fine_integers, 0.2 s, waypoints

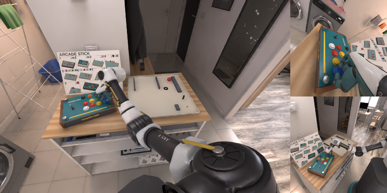R 639 -185 71, 0 0 -100, 71 70 0, 10, tips 18 29 107, 18 63 108, 7 45 63, -10 42 56, -22 42 51. Base. Head -38 42. Camera 72 -55 611, 57 -46 -69, -61 -79 2
63872,-18547,7077,-12064,-28996,-12,996,1783,2919,10690,1826,6334,10839,654,4497,6281,-1038,4212,5608,-2188,4166,5069,0,0,0,-6618,7331

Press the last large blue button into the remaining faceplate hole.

63910,-18586,6305,-12063,-28994,-13,0,1789,3556,10398,1926,5534,10439,656,4427,6258,-1059,4233,5586,-2125,4108,5112,20,1,5,-6608,7329
